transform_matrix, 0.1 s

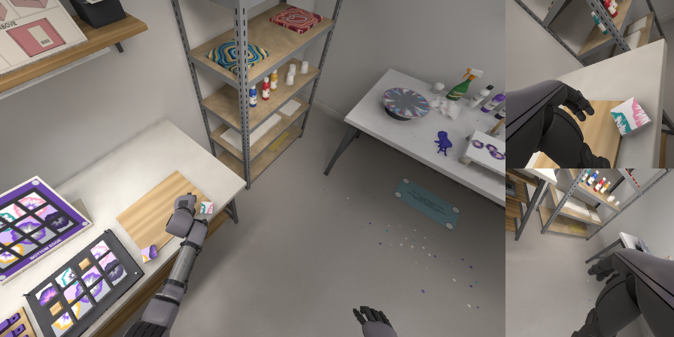R 213 -319 182, 0 -16 -99, 98 18 -3, 96, tips 15 -12 123, 26 105 124, 5 106 125, -16 106 122, -40 102 103. L 506 341 84, 6 14 -99, -95 -29 -10, 65, tips 15 -6 124, 24 -86 125, 5 -86 125, -11 -40 66, -27 -38 59. Base. Camera 228 14 956, 52 11 -85, 21 -98 0
right matrix: -0.183 0.983 0.001 0.213 0.970 0.180 -0.163 -0.319 -0.160 -0.029 -0.987 0.182; gripper: 0.096; thumb: 0.015 -0.012 0.123; index: 0.026 0.105 0.124; middle: 0.005 0.106 0.125; ring: -0.016 0.106 0.122; little: -0.040 0.102 0.103
left matrix: 0.300 -0.952 0.060 0.506 -0.946 -0.289 0.145 0.341 -0.121 -0.100 -0.988 0.084; gripper: 0.065; thumb: 0.015 -0.006 0.124; index: 0.024 -0.086 0.125; middle: 0.005 -0.086 0.125; ring: -0.011 -0.040 0.066; little: -0.027 -0.038 0.059
base: 0.000 0.000 0.000

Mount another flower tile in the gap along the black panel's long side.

right matrix: -0.183 0.983 0.001 0.213 0.970 0.181 -0.161 -0.319 -0.158 -0.029 -0.987 0.182
left matrix: 0.217 -0.973 0.080 0.540 -0.968 -0.204 0.149 0.309 -0.129 -0.109 -0.986 0.083; ring: -0.012 -0.041 0.065
